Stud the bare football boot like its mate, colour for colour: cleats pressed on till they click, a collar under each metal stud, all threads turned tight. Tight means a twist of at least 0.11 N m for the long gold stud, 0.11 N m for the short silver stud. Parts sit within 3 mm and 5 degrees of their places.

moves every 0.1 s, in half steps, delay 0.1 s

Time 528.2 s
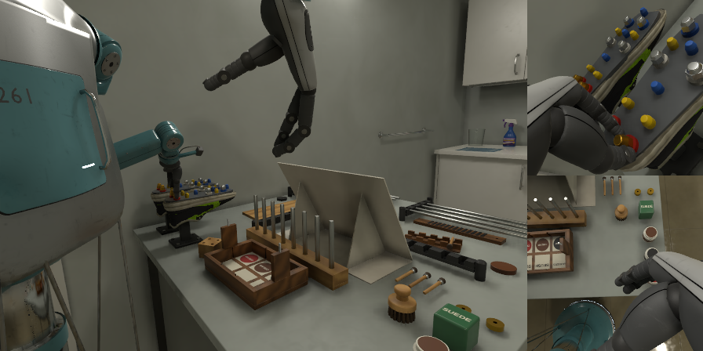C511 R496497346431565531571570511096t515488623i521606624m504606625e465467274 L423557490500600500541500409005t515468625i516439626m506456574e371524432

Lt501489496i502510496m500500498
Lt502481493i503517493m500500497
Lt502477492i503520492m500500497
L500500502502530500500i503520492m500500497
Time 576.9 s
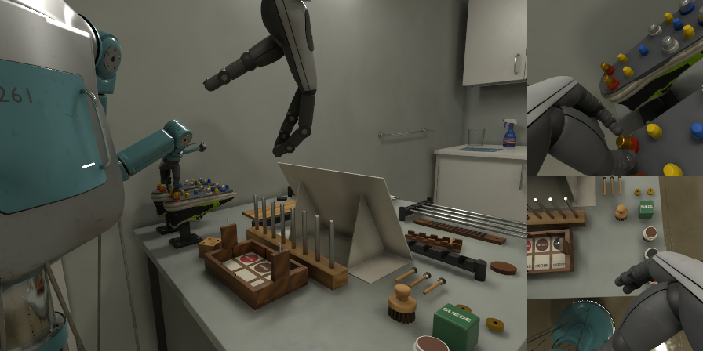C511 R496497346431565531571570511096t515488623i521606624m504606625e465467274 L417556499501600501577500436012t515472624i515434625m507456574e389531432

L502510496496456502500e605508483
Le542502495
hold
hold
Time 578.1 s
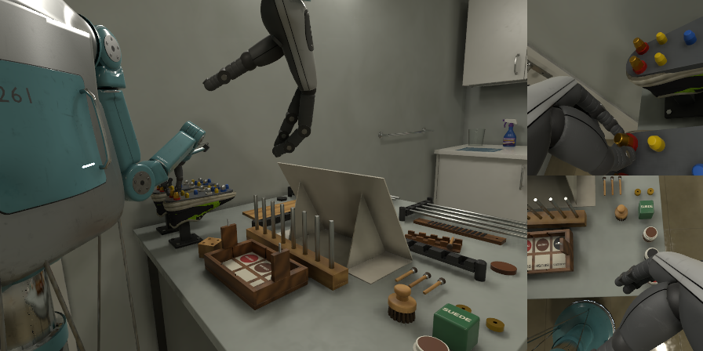C511 R496497346431565531571570511096t515488623i521606624m504606625e465467274 L417557498500600500596500472005t515468624i515438626m507456574e415534427

Lt501490497i502512496m500500499
Lt502480492i504523491m500500497
L500502500500506500500t503472488i506530486e503500494
L500500502500538500500i505528486m500500497e478504476
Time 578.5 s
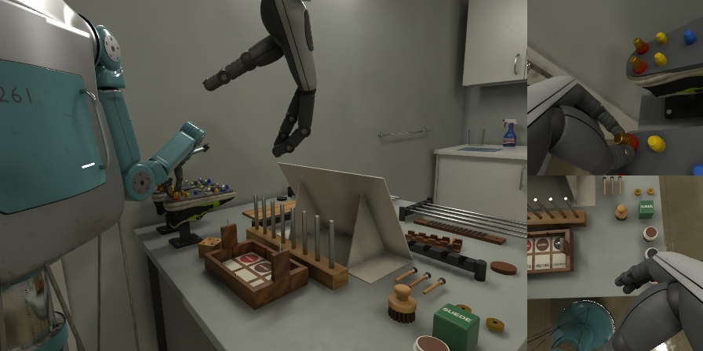C511 R496497346431565531571570511096t515488623i521606624m504606625e465467274 L417557498500600500596500472003t516466624i516440625m507456572e415534427

L500500502500574500500i506528486m500500497e409504473
L498498504500594500500m500500497e341490493
L498498504500598498500m500500497e305464518
L500500504500598498500e308438530
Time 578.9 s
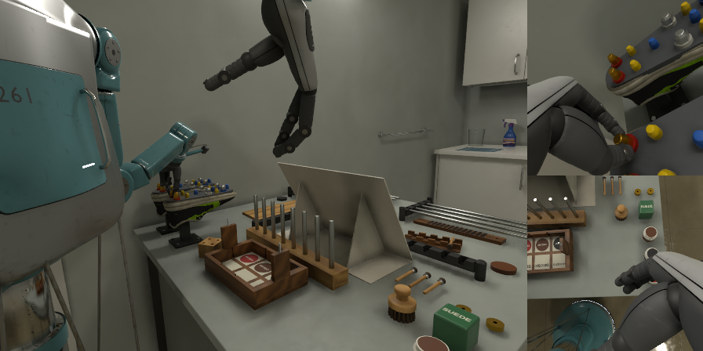C511 R496497346431565531571570511096t515488623i521606624m504606625e465467274 L417557499499600500575501434002t515466624i516441625m507456569e398534424

L500500502500598498500m500500497e333422524
L500500502498598498500
L502500502498596498500t503472488i505527487m500500497
L502500502500580498500e417424515
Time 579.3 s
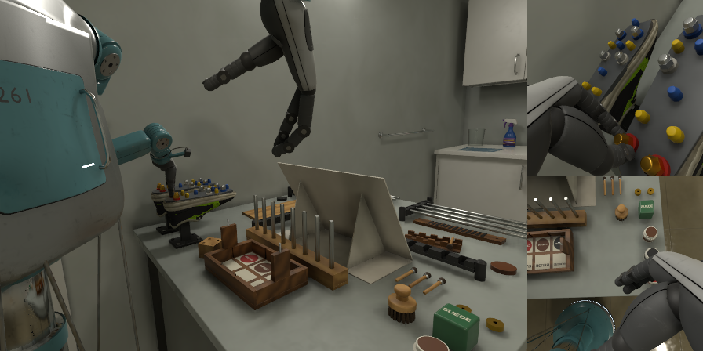C511 R496497346431565531571570511096t515488623i521606624m504606625e465467274 L417557499499600500514500401002t516466624i516441625m507456565e364519428

L502500502500564498500e443440513
L502500502500556498500m500499499
L504500502500554498500
L504500500500554498500
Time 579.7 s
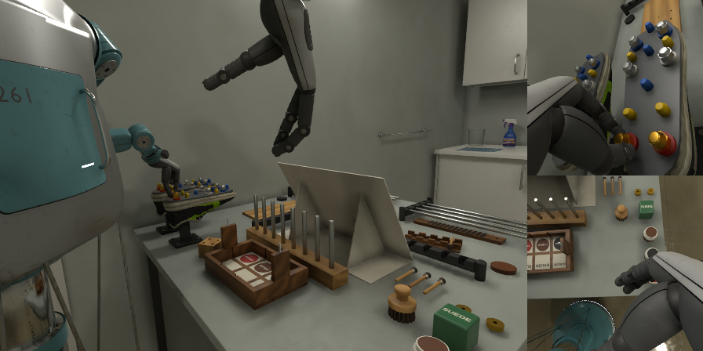C511 R496497346431565531571570511096t515488623i521606624m504606625e465467274 L417557499500600500464500407003t518466624i516441625m507456563e350506431

L504500500500554498500e471440537
L504500500500554500500e483456532
L504500500500554500500e490466529
L506500498500554500500e497470534
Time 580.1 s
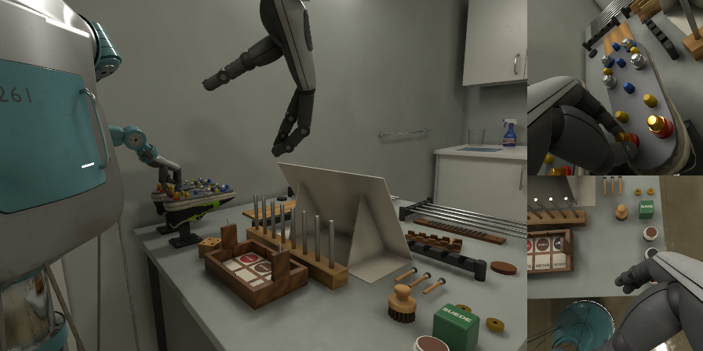C511 R496497346431565531571570511096t515488623i521606624m504606625e465467274 L417557499500600500431500427003t520466624i516441625m507455563e344494438

L506500498500552498500t495473488e501478532
L506500498498534498500
hold
hold
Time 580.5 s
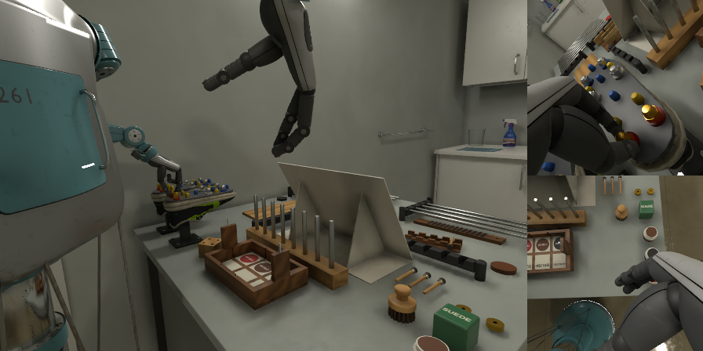C511 R496497346431565531571570511096t515488623i521606624m504606625e465467274 L417557500500600500412500453002t522466624i516441625m507455563e344489444

L506500496500502500500t492473488i505528487
hold
hold
Lt495486495i503515494
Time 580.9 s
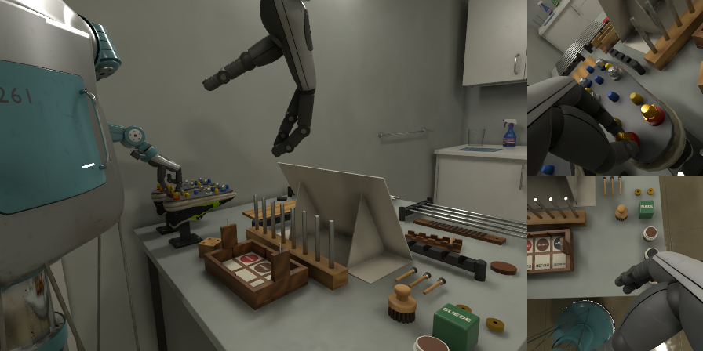C511 R496497346431565531571569511096t515488623i521606624m504606625e465467274 L417557500500600501411500454002t522466624i516441625m507455563e344489444

Lt501500500i500500499
Lt500501500i500499500
Lt500501500i500499500
Lt500501500i500498500
Lt500502500i500498500
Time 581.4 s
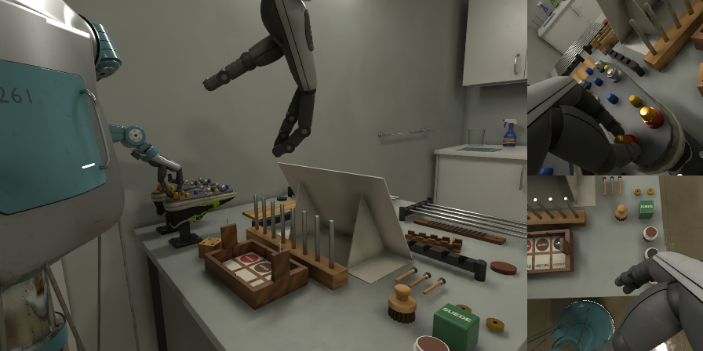C511 R496497346431565531571570511096t515488623i521606624m504606625e465467274 L417557499500600500411500455006t522468624i516439625m507455563e344489444

Lt500503500i500496500
Li500497500
Lt497502500m500502503
Lt495501500m500502507
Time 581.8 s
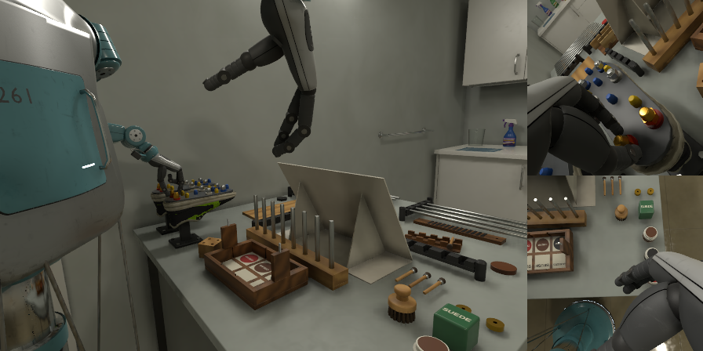C511 R496497346431565531571570511096t515488623i521606624m504606625e465467274 L417557499500600500411500455011t522471624i516435625m507455563e344489444

Lt495501500m500502508
Lt496501500m500500503
Lm499500502
Lt498500500m499500502
hold
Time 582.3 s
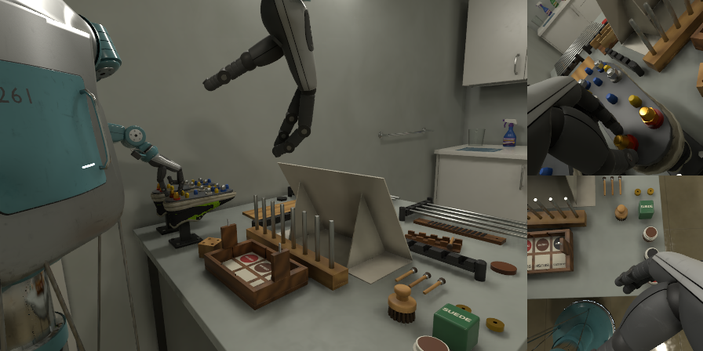C511 R496497346431565531571570511096t515488623i521606624m504606625e465467274 L417557499500600500411500455011t516472624i516435625m506457570e344489444

L500496500m500500502
L502480500m500499502e500502494
L506464501500496500500e501508490
L524466504500480500500e517542485
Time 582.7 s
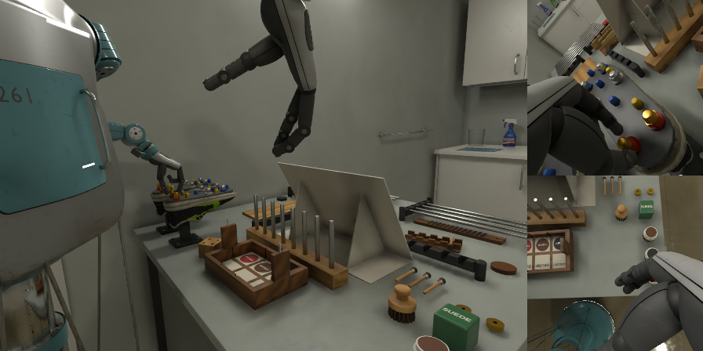C511 R496497346431565531571570511096t515488623i521606624m504606625e465467274 L418554499500600500411500455011t515472624i516434625m506457573e344489444

L543476506500462500500m500499501e533568485
L551486510500452500500e543576490
L549490510500448500500e552572496
L547494510500446500500e555564505
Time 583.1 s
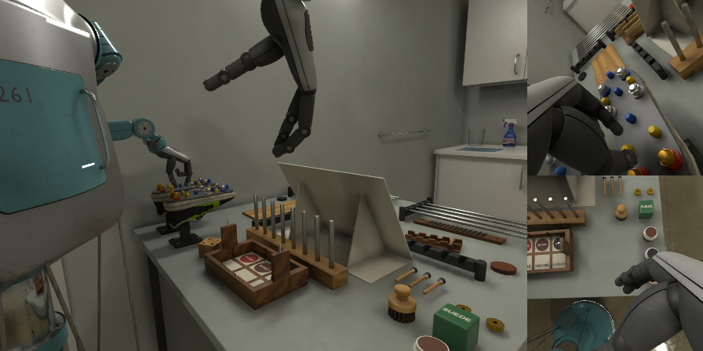C511 R496497346431565531571570511096t515488623i521606624m504606625e465467274 L426550501500600500426500432012t515472624i516434625m506456574e349500441

L545494508500446500500e559558513
L547496508500446500500e568558516
L547496508502446500500
L547496510502446500500
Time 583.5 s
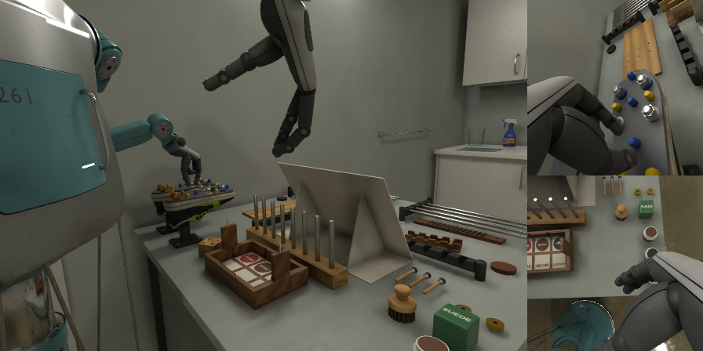C511 R496497346431565531571570511096t515488623i521606624m504606625e465467274 L436549502500600500458500409012t515472624i516434625m506456574e362513443

L547496510500448500500
L545500508500458502500
L541504507500472502500
L524504504500486500500
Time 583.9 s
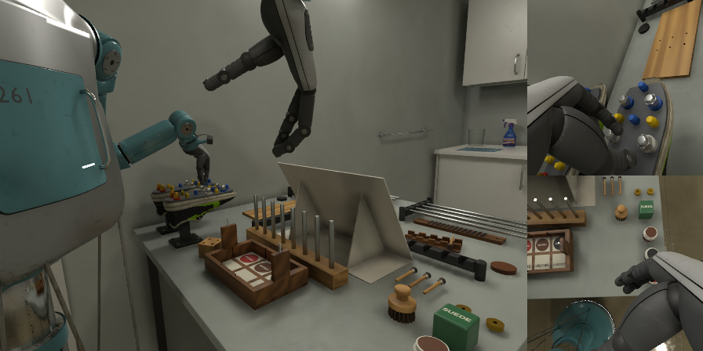C511 R496497346431565531571570511096t515488623i521606624m504606625e465467274 L445549504500600500490500401012t515472624i516434625m506456574e379523447

L508502503
L500500500
hold
hold
L500512500
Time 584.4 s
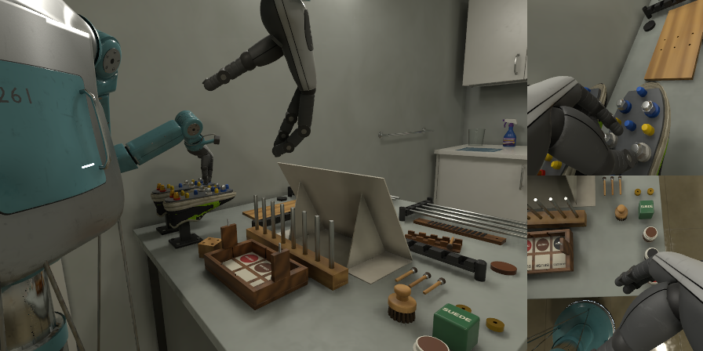C511 R496497346431565531571570511096t515488623i521606624m504606625e465467274 L447549505500600500494500400012t515472624i516434625m506456574e384524448

L498522500
L498526500
L500524500
L500520500
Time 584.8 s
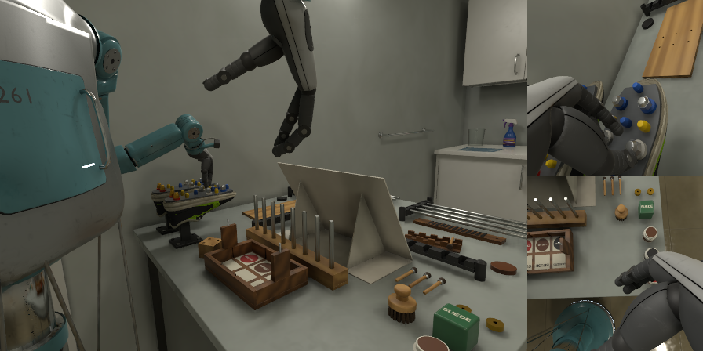C511 R496497346431565531571570511096t515488623i521606624m504606625e465467274 L447552505500600500494500400012t515472624i516434625m506456574e384525446

L500518500
L500512500
L500508500
hold
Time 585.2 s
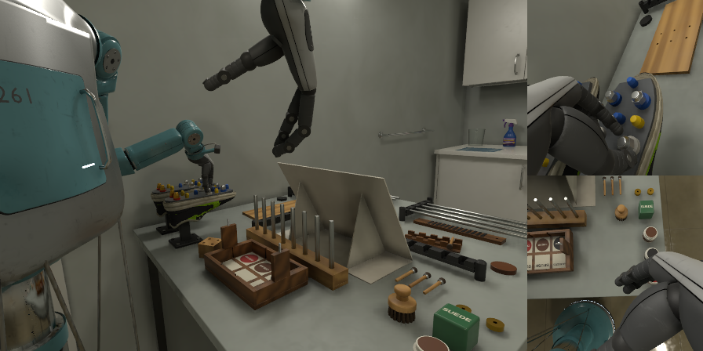C511 R496497346431565531571570511096t515488623i521606624m504606625e465467274 L447556505500600500494500400012t515472624i516434625m506456574e383525445

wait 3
Lt500497500i500502500
Lt500495500i500504500
Li500504500
Lt500496500i500505500
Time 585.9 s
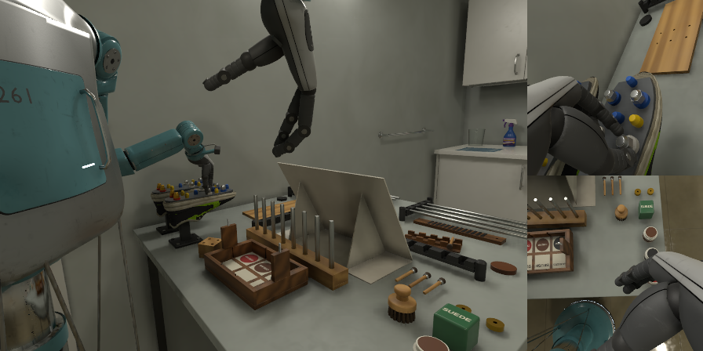C511 R496497346431565531571570511096t515488623i521606624m504606625e465467274 L447556505500600500494500400008t515470624i516436625m506456574e383525445

Lt500501500i500505500
Li500503500
L500500502t500492498i501507498m500500499
Lt501483495i502514494m500500497
L500500500500508500500t502478492i503519491e489492507
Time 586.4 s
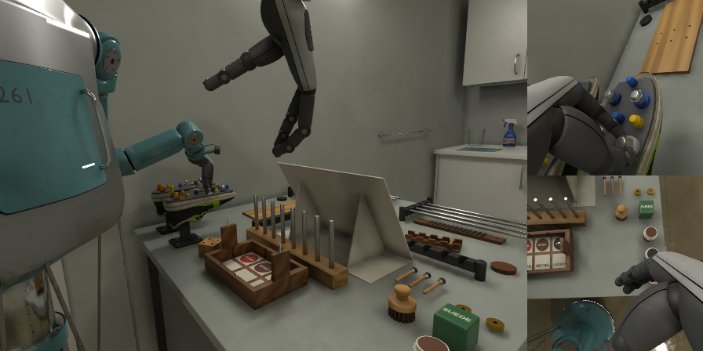C511 R496497346431565531571570511096t515488623i521606624m504606625e465467274 L447556505500600500494500400005t515469624i516441626m506456574e383525445

L500500500500546500500i503518492m500500497e449468518
L500500502500588500500i503519493m500500497
L500498502500610500500m500500497
L500498502500612500500m500500497
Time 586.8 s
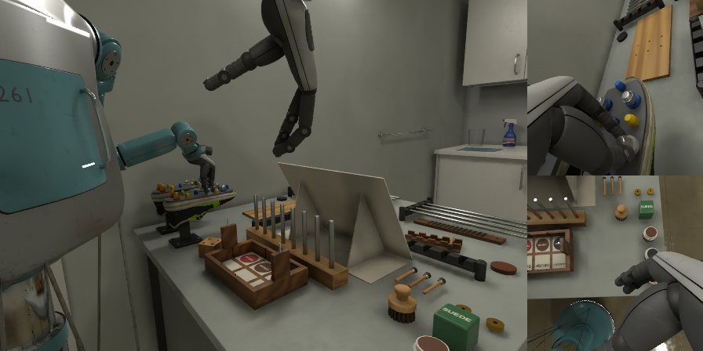C511 R496497346431565531571570511096t515488623i521606624m504606625e465467274 L447557505500600500463500407003t515467624i516441625m506456570e374519449

L500500502500608498500
L500500502500604498500i504519492m500500497
L500500502498598500500e501410578
L500500504498594500500m500500497e527462554
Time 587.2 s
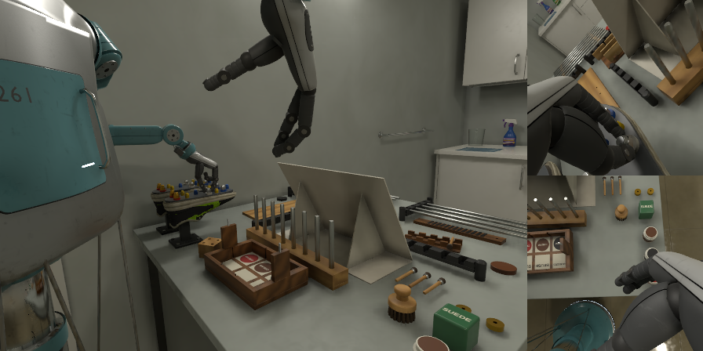C511 R496497346431565531571570511096t515488623i521606624m504606625e465467274 L447557505500600500408500460003t516467624i516441625m506456567e362498464

L502500502500598500500e550522526
L502500500500606498500t502480493m500499497e570544522
L502500500498612498500
L502500500498616500500
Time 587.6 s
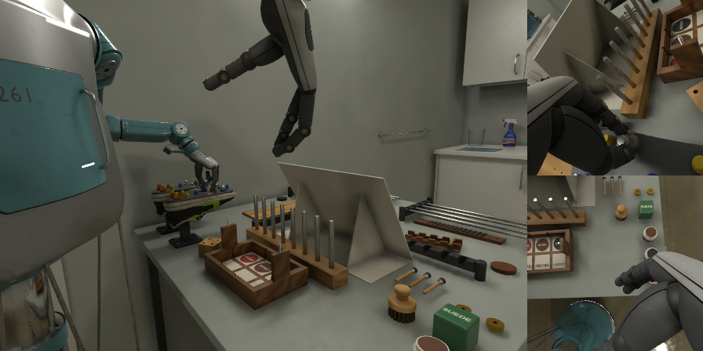C511 R496497346431565531571569511096t515488623i521606624m504606625e465467274 L448557505500600500405500530003t515466624i519441625m506455564e371497472

L502500498500616502500
L502500498500616502500
L500498500500598500500t502488496i500512495e584462543
L500498502500556500500t501498499i500502499
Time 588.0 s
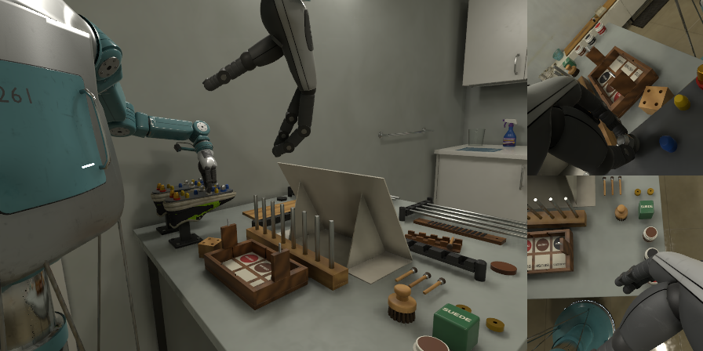C511 R496497346431565531571569511096t515488623i521606624m504606625e465467274 L448557505500600500457500590003t515467624i519442625m506455562e390493484

Lt500501500i500499500
Lt499501500i500499500
Lt499502500i500499500
L500500500t499503500i500499500
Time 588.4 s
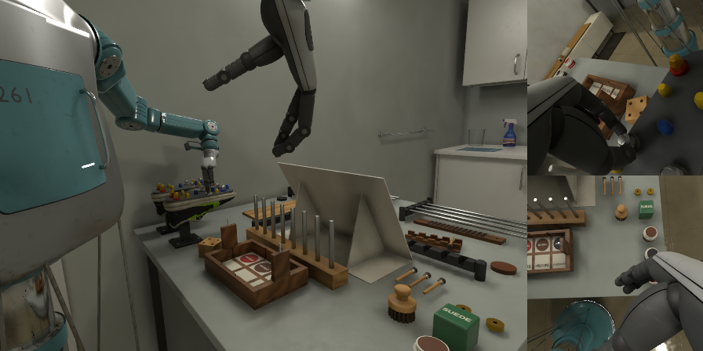C511 R496497346431565531571569511096t515488623i521606624m504606625e465467274 L448556505501600500481500598007t516468624i519438626m506455562e396489487

Lt500504500i501497500
Lt500502500
Lt500501500i499498500m500501502
Li497499500m500502507
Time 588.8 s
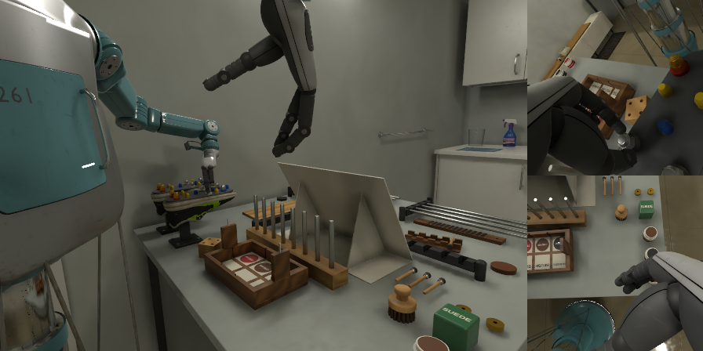C511 R496497346431565531571570511096t515488623i521606624m504606625e465467274 L448556505500600500480500598011t515471624i520435626m506455563e396489487

L500498500500482500500m500502507
L500492500500440500500t500501500i497499499m500501507
L498488500500404502500m500500505
L496488502500386500500i499500500m500500502e402524452
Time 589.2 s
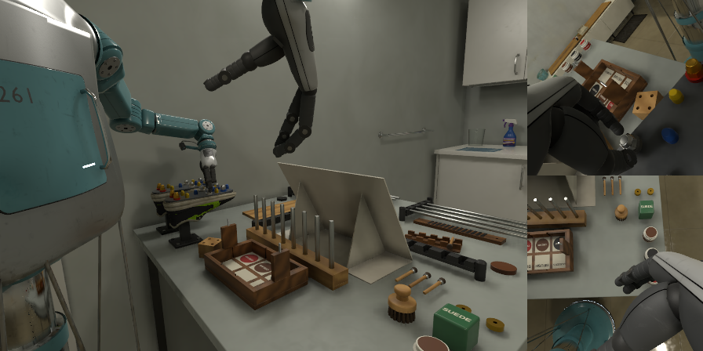C511 R496497346431565531571570511096t515488623i521606624m504606625e465467274 L448555505500600500454500589011t515472624i516435625m506457571e391491485

L498492502500384500500m500500502e405526440
L498496500500384500500m500499502e417542425
L500500500500384498500
L500500500500384498500e451552416
